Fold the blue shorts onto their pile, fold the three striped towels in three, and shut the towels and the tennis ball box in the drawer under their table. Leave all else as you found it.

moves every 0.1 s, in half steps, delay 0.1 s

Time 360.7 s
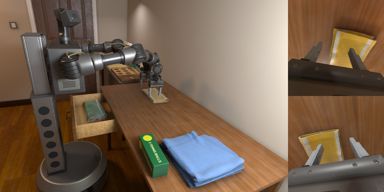C523 R527632557497600498406496465074e490544512 L510632603496600499594504535074e449549602

hold
hold
hold
hold
hold
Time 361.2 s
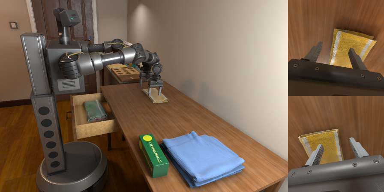C523 R527632558497600498406496465074e490544512 L509632604496600499593504535074e449549603

R498500500 L498500500
R496514501 L496514501
R493530505 L493530503
R495536505500498500500 L493536503500498500500
R495536503 L494536501
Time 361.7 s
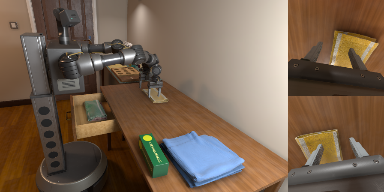C523 R526637558497600498407496464074e490547513 L508637604496600499593504536074e449551605

R498534502 L496534499
R498534500502500500500 L498534500
R500520500 L502520500
R500508500 L500508500
hold
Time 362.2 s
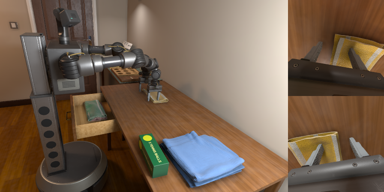C523 R525643558497600499407497464074e490552513 L508643604497600499593503536074e449556605

hold
R488504496 L488504498
R477502494 L474504496
R461502492 L461502494
R451502492 L451502490
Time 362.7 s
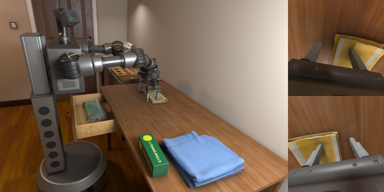C523 R521643558498600499407498464074e492550509 L504643603497600499593503536074e447552613

R447502491500498502500 L445502489
R449502490 L445502489
R449502490 L447502489500498500500
R447502489 L447502489
R447502489e504492487 L445502489
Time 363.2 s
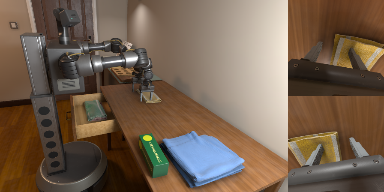C523 R509643556498600500407498463074e495549503 L492643601499600500593502537074e442549625

R447502489 L445502491
R447502489 L447502491
R447502487498498502500 L447502489
R447504489 L447502489e483496528
R447504489 L445502491e484496526
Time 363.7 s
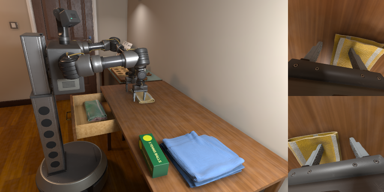C523 R495643553498600499407498463074e496547499 L477643599499600500593501537074e437548636

R447502489500500502500 L445502491e484494524
R447502489 L447502489
R447504489 L447502489500498502500
R447504489 L445502491
R447502489500498500500 L445504491
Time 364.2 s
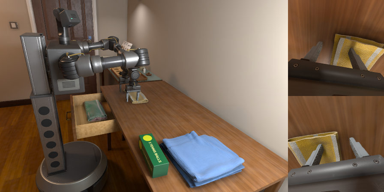C523 R481643551498600500407498463074e496548498 L463643596499600500593501538074e433547642

R445502489 L445502489
R447504489e496496512 L447502489
R447504489e493498517 L447502489
R447502489 L447502491
R447502489 L445504491
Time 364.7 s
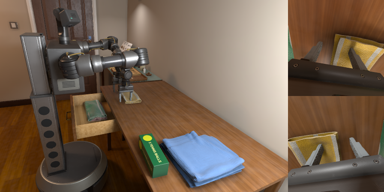C523 R468643549499600500407499462074e495547501 L449643594499600499592501538074e431548645

R447502489 L445504489
R447502489 L445502489500500502500
R447504489498498502500 L445502491e497500504
R449504490 L447502491500498502500e500498498
R447502489 L447502491e503500496
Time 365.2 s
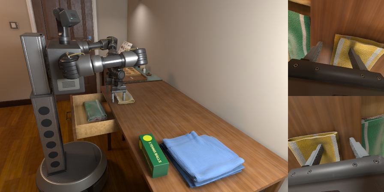C523 R456643547499600500408499462074e493548506 L437643592499600499592501538074e430548646

R449502490 L449502490e505504495
R457502491 L455502491e505506495
R469502493 L468502495e503506496
R483502495 L482502497e503500496
L492502499
